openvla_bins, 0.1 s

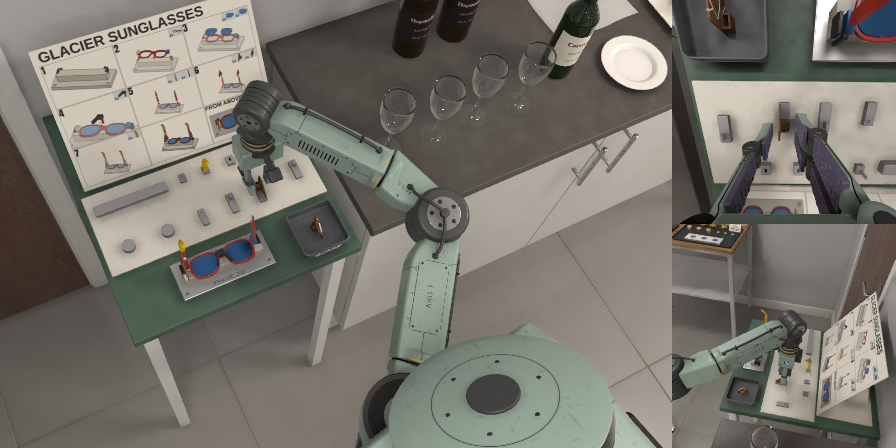R -155 -90 1517, -9 45 89, -89 37 -27, 28. Camera 1372, 9 -45 -89

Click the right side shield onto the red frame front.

128 130 131 128 128 128 59
